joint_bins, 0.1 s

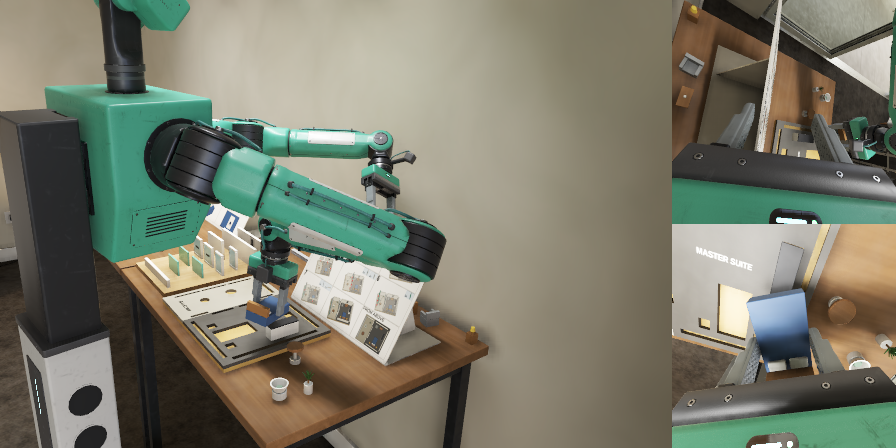R joints 63 43 -101 136 -121 79 77, 301 -125 126, -9 8 -99, 32 -94 -11, 57. L joints 79 -5 -78 43 118 -87 138, 635 -171 302, -47 -52 -71, -86 11 50, 68. Torso joints 766. Base. Camera -410 -1091 757, 65 68 -33, 73 -68 3

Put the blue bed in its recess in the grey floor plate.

123 118 130 126 125 131 149 111 128 128 128 128 128 128 128 158 129 128 128 128
